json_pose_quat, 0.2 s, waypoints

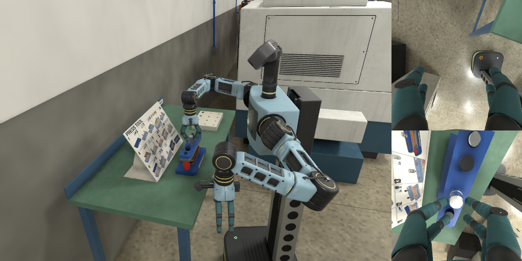R 407 -111 1029, 0 9 -100, -100 -4 0, 28, tips 19 -22 131, 19 22 131, -19 20 130, -19 -20 130. L 299 481 1080, 0 0 -100, 0 -100 0, 112, tips 19 66 131, 19 -66 131, -19 -66 131, -19 66 131. Base. Camera 379 1137 1738, 0 -88 -47, -100 1 -3
{"right": {"position": [0.407, -0.111, 1.029], "rotation": [0.033, -0.721, 0.691, 0.033], "gripper": 0.028, "thumb": [0.019, -0.022, 0.131], "index": [0.019, 0.022, 0.131], "middle": [-0.019, 0.020, 0.130], "ring": [-0.019, -0.020, 0.130]}, "left": {"position": [0.299, 0.481, 1.080], "rotation": [0.000, 1.000, 0.000, -0.001], "gripper": 0.112, "thumb": [0.019, 0.066, 0.131], "index": [0.019, -0.066, 0.131], "middle": [-0.019, -0.066, 0.131], "ring": [-0.019, 0.066, 0.131]}, "base": [0.000, 0.000, 0.000]}

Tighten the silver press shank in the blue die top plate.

{"right": {"position": [0.397, -0.116, 1.029], "rotation": [0.019, -0.905, 0.422, 0.042], "index": [0.019, 0.023, 0.131], "middle": [-0.019, 0.021, 0.131], "ring": [-0.019, -0.021, 0.131]}}
